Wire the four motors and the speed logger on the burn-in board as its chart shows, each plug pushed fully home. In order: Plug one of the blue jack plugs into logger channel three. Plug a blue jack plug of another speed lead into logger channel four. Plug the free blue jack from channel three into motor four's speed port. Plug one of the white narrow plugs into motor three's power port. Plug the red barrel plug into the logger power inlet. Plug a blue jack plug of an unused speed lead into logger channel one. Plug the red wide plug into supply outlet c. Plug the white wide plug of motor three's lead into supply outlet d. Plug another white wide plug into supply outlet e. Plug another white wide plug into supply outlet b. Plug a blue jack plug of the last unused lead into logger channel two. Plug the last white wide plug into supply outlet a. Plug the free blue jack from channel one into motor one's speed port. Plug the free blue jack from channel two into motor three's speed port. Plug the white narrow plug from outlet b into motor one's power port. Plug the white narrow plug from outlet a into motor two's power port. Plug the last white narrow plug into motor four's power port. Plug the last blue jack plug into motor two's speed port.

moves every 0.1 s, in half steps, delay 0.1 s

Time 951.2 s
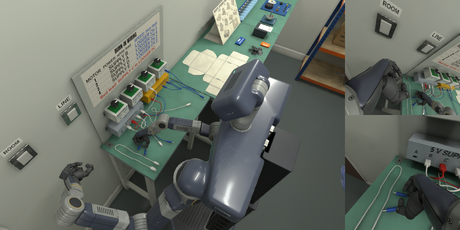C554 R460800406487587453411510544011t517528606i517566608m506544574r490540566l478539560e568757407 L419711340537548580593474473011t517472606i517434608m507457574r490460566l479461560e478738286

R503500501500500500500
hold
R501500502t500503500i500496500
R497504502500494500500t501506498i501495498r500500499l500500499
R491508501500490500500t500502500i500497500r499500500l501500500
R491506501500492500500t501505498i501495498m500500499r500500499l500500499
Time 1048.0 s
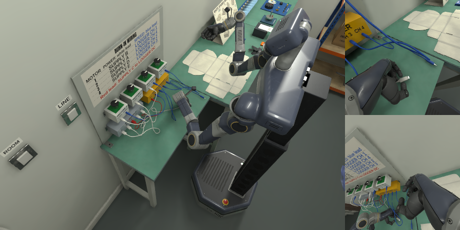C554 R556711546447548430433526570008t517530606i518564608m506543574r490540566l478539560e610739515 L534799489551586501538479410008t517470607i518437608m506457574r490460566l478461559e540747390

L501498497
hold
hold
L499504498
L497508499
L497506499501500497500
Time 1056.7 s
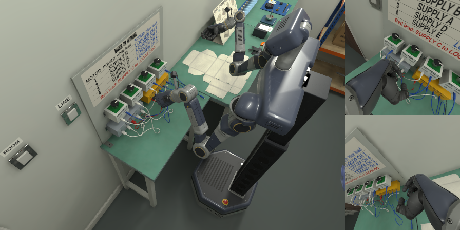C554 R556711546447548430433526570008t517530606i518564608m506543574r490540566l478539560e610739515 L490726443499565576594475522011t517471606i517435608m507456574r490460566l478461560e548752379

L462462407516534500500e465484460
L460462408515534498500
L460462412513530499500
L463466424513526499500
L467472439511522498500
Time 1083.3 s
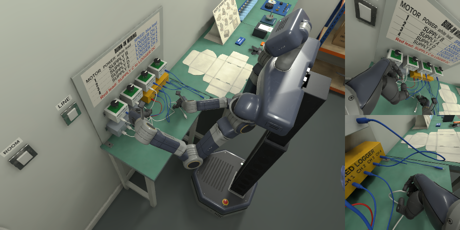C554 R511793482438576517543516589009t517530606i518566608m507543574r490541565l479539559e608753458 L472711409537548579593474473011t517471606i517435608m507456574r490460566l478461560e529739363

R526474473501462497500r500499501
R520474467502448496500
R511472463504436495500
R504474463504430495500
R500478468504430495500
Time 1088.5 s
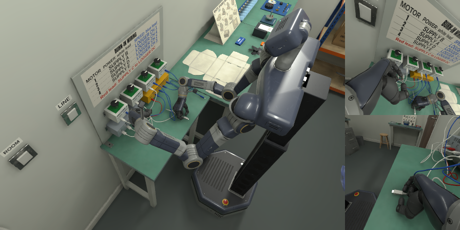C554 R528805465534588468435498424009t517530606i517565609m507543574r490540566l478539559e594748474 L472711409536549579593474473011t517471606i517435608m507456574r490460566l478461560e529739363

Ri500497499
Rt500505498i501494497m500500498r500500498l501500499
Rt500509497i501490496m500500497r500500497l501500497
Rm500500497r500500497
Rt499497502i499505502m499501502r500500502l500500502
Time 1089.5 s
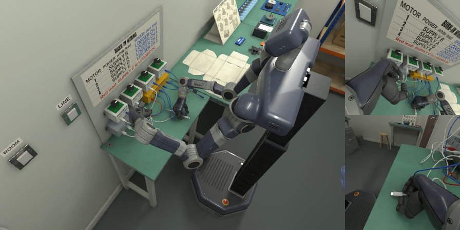C554 R528805465535589470438498422009t517530607i517565608m506543574r490540567l479539559e591747475 L472711409536548579593474473011t517471606i517435608m507456574r490460566l478461560e529739363

R510500497499450498500i500498499r500500499
R507504500500480500500
R505506501t500499501
R505506501t499499501i500499500
Rt499499501
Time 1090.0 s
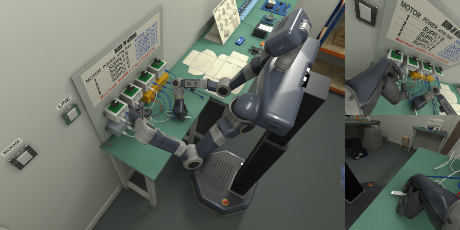C554 R529805465542589482463499407009t518529606i518564608m506543574r490540566l479539560e584742477 L472711409536549579593474473011t517471606i517435608m507456574r490460566l478461560e529739363

R504506500t499499501
Rt499499501
hold
hold
hold
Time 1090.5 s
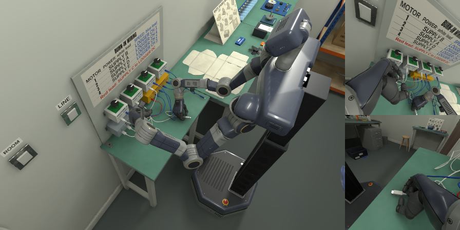C554 R530805465542589482463499407008t518530606i518564608m506543574r490540566l479539560e584742478 L472711409536549579593474473011t517471606i517435608m507456574r490460566l478461560e529739363

Rt499500501i500498500
Rt500504501i501495500
hold
Rt500504500i501495500
Rt499504500i500495500
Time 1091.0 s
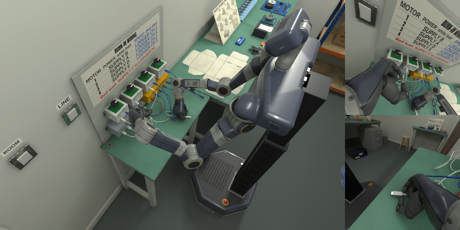C554 R529805465542589482463499407005t518531606i519560608m506543574r490540566l479539560e584742478 L472711410536549579593474473011t517471606i517435608m507456574r490460566l478461560e529739363

Ri500495500
Rt499500500i500499499
Rt500506497i501494496m500500498r500501499l500500498
Rt500512495i502489494m500500497r500500497
Rt501514493i503487492m500500497l501500497
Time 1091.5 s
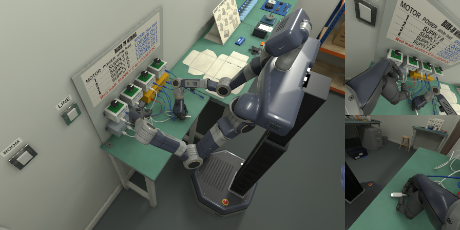C554 R530805465542589482463499407002t518533606i519557607m506543573r490540565l479539559e584742478 L472711409536549579593474473011t517471606i517435608m507456574r490460566l478461560e529739363

Ri503487493m500500497r500500497
R504502500t501514493i503487492m500500497r500500497l501501497
R503496501500500500500m500500497r500500497
R503490501i503486492m500500497r500500497l500500498
R503482501t500512494i502488493m500500497r500500497l500500498
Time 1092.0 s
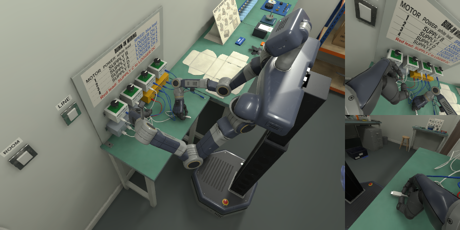C554 R530805465542589482464499407001t519534606i518557608m506544568r491540560l479540555e584742477 L472711409536548579593474473011t517471606i517435608m507456574r490460566l478461560e529739363

R504478500t500507497i502492496m500500497l500500498
R502474499m500500497r499501498l500501498
R503470501500508500500i496493496
R505468504501518502500m500501498r500501499l500501499
R508462509503530501500r500501499l500501499
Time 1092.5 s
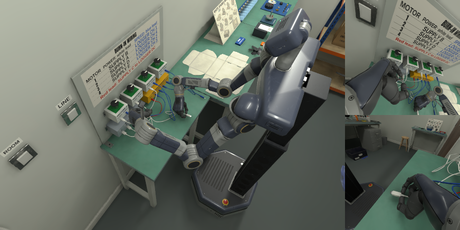C554 R530798465541589481459499409001t517534607i519556608m506544564r490541557l479540552e588745475 L472711409536549579593474473011t517471606i517435608m507456574r490460566l478461560e529739363

R511456515503542501500
R514452520505550501500t501508496i502492496r500501499
R518452522505554501500t501510495i502490495r500502499
R517454525504558500500t501512494i502489494e554522478
R514458524506560499500t501513493i502488492
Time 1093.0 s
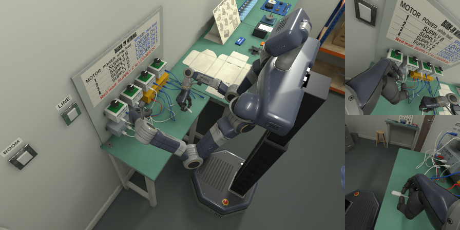C554 R532786470528591469424502435001t518534607i519556609m506545563r490543556l478541551e604753470 L472711409537548579593474473011t517471606i517435608m507456574r490460566l478461560e529739363

R511462523506560499500t502515492i503486491
R510466524503558498500t502516491
R509468523503558498500
R508470521502560496500
R506470522501560497500
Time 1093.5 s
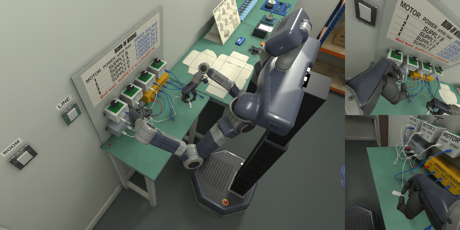C554 R534777475511592463402505482001t518534607i519556609m506545563r490543556l478541551e616756467 L472711409537549579593474473011t517471606i517435608m507456574r490460566l478461560e529739363

R503470521502560499500
R500472521502560499500
R498474520501560497500
R495474519499560498500
R493474520500560500500
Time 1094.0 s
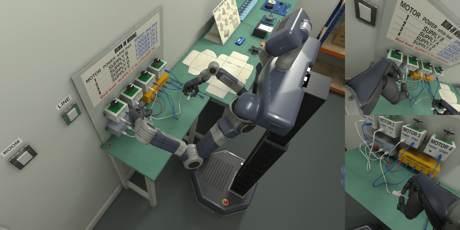C554 R533769481491593463408507539001t518534607i519556609m506545563r490543556l478541551e626757467 L472711409537549579593474473011t517471606i517435608m507456574r490460566l478461560e529739363

R492474518500560500500
R489474518498560501500
R484476521498560501500
R480476521498560501500
R477476520499560503500
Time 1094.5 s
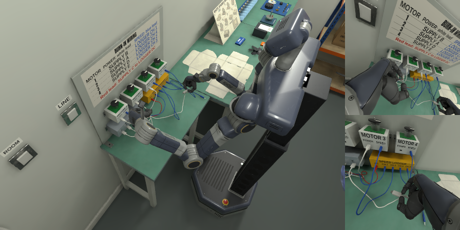C554 R528761488470592475449507586001t518534607i519556609m506545563r490543556l478541551e619757466 L472711409536549579593474473011t517471606i517435608m507456574r490460566l478461560e529739363

R473476521502560503500e440488472
R466478522503560505500
R460478523503558505500
R453480527503558505500t501515491
R444482528506558506500t501511494i502490494l500501500
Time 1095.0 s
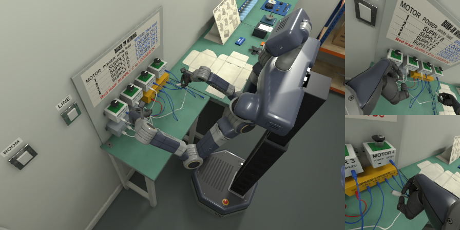C554 R517755495458591497503505600001t518534607i519556609m506545563r490543556l478541551e600751458 L472711409536549579593474473011t517471606i517435608m507456574r490460566l478461560e529739363

R443486529508552507500t501508496i502492496
R443492529507544505500m500501500
R450498525505534504500t501509495i502492495
R459502521505526504500t501510495i501490494
R472506516502518503500t501511494i501490493
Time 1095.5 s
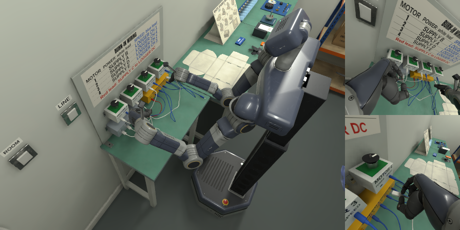C554 R501753503458588521544500590001t518534607i520556609m506545563r490543556l478542551e581739456 L472711409536549579593474473011t517471606i517435608m507456574r490460566l478461560e529739363

R483506510501512502500t501508496i501492495
R494504506
hold
hold
R500498504502498508500
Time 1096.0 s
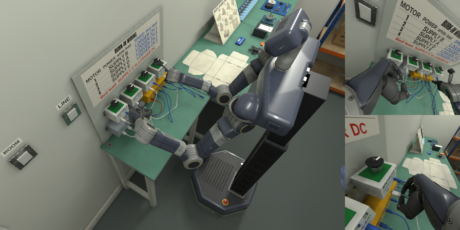C554 R498754505459588525551500586001t518534607i519555609m506545563r490543556l478542551e578736457 L472711409536549579593474473011t517471606i517435608m507456574r490460566l478461560e529739363

R498498508505494513500
R499500505
R498500504
R496498505
R498498504
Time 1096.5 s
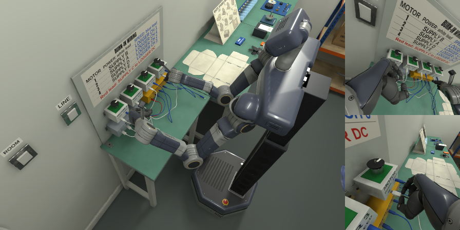C554 R496754506453585526549500587001t518534607i519555609m506545563r490543556l478542551e580738457 L472711409536549579593474473011t517471606i517435608m507456574r490460566l478461560e529739363

R499498503
R499498503501502502500
R498498504
R497498502500502500500t501509495i501491495
Rt501511494i501490494
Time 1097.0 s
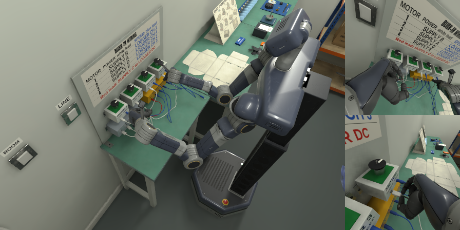C554 R495754507453584527550500587001t517534607i519555609m506545563r490543556l478542551e579737457 L472711409536549579593474473011t517471606i517435608m507456574r490460566l478461560e529739363

R499500503t502512494i502489493
Rt502514493i503488492
Rt502515492i503486491
Rt502516491
Rt504522486i505481485
R498498504500502500500t504525483i505478482
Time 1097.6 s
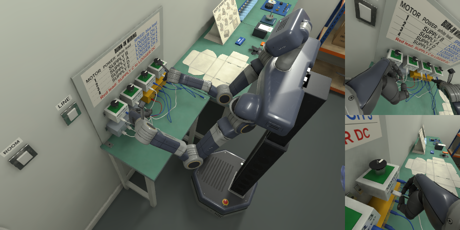C554 R495754507454584527550500586001t517534607i519555609m506545563r490543556l478542551e578736457 L472711409536549579593474473011t517471606i517435608m507456574r490460566l478461560e529739363

R496498505500504500500
R495498507500504500500i505477482
R492498509500504500500
R489498509500504500500
R487498510
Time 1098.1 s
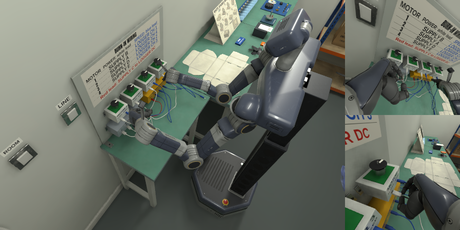C554 R494754507455585528553500585001t517534607i519556609m506545563r490543556l478542551e576734458 L473711409536548580593474473011t517471606i517435608m507456574r490460566l478461560e529739363

R488500512
R489498509499502503500
hold
hold
hold
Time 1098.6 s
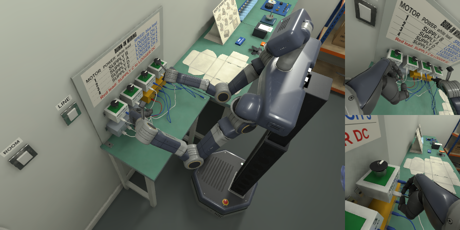C554 R494754508455585529555500584001t515535607i519556609m506545563r490543556l478542551e575733458 L473711409536549579593474473011t517471606i517435608m507456574r490460566l478461560e529739363

R496498505t504521487i504480485
R501498502498500501500t502508496i502491495
R503500501t500499500i500501500
R503498501t500498500i500502500
R503490501t500496500i499504500
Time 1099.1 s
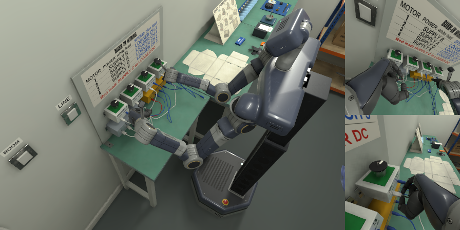C554 R494754508455585528555501584002t515534607i519556609m506545563r490543556l478542551e576734458 L472711410537549579593474473011t517471606i517435608m507456574r490460566l478461560e529739363

R508482498t500495500i499504500
R515472494t501496500i499507499m500499505r500499502l500500502
R523468489t501499500i499504499m500499506r500498506l501498505
R534468483t502501500m500500506r500498504l501497506
R542472480500498500500m500500506r500497504l500499503
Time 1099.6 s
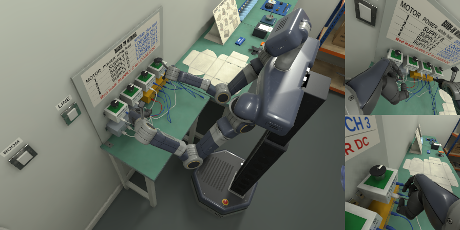C554 R497748506455585528555501584010t516529607i518564608m506544568r490541560l478541554e577735456 L472711409536548579593474473011t517471606i517435608m507456574r490460566l478461560e529739363

R549482485500486500500m500499505r500498504l500500502
R556496497500470500500m500500502l500500502
R566514515499452498500m500500502
R572530532499442498500r500501501
R568536537500436500500r500501501l501500501
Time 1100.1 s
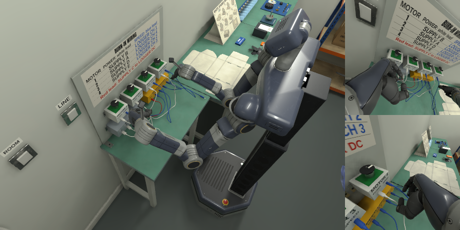C554 R512747505450585514529501596008t517530607i518564608m506544573r490539564l478540558e597749460 L472711409537548579593474473011t517471606i517435608m507456574r490460566l478461560e529739363

R559538533500434500500r500501501
R550538526502434499500r500500501
R545538522502434499500l500499501
R543540519500434500500
R541540515500432500500
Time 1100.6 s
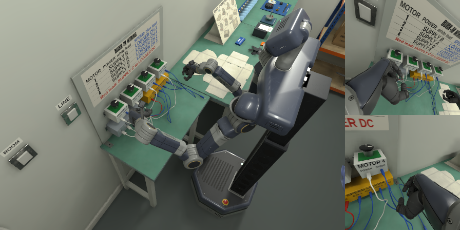C554 R526758511452586482467501594008t517530607i518564608m506544574r490540566l479539560e622757467 L472711409537549579593474473011t517471606i517435608m507456574r490460566l478461560e529739363

R540538514500432500500
R537540511500432500500
R535540508500432500500
R534538503503432501500
R533536501503432501500
